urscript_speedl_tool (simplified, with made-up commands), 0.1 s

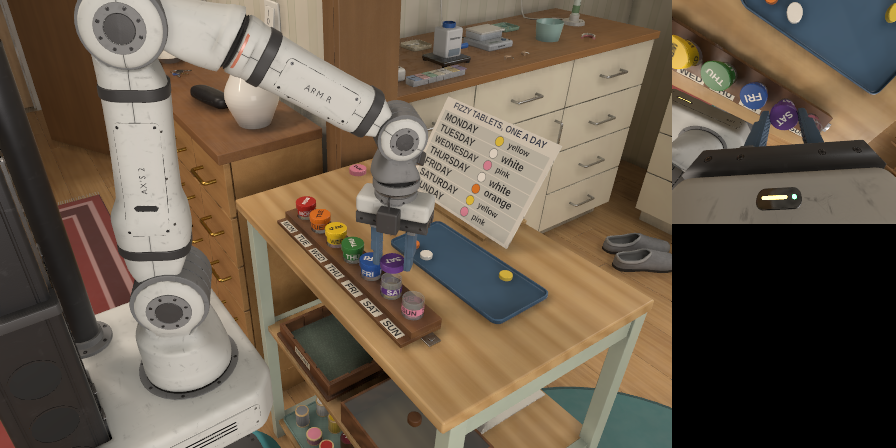R 81 543 731, 0 100 1, 93 0 -37, 40. Base. Camera 627, -1 54 84, 100 2 0

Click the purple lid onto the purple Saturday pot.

speedl(in_tool([-0.017, 0.001, 0.028, 0.00, 0.00, 0.00]), a=5)
rq_move(185)
set_base([0.000, 0.000, 0.00])
